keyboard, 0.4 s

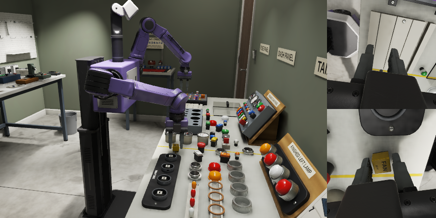R 59 485 1060, -1 100 0, -100 -1 -1, 37. L 147 389 1778, 0 100 0, 99 0 -17, 28. Base. Camera 520, 0 29 96, 100 -1 0

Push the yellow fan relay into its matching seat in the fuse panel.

-
